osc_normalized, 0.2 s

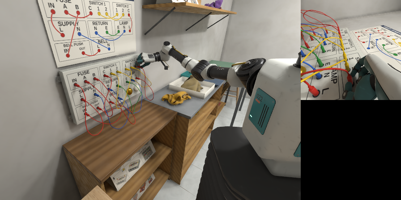R 564 -633 1124, 82 -6 -57, 40 76 50, 7, tips 20 31 107, 18 60 108, 7 45 63, -10 43 56, -22 41 51. Base. Camera 347 386 1404, 10 -88 -47, -99 -12 0

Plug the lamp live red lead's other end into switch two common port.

[-0.056, 0.048, -0.009, -0.007, -0.013, 0.001, 0.87, -0.010, 0.005, -0.005, 0.003, 0.006, 0.000, 0.000, -0.010, 0.038, 0.001, -0.011, 0.022, 0.001, -0.006, 0.022, 0.000, 0.000, 0.000]
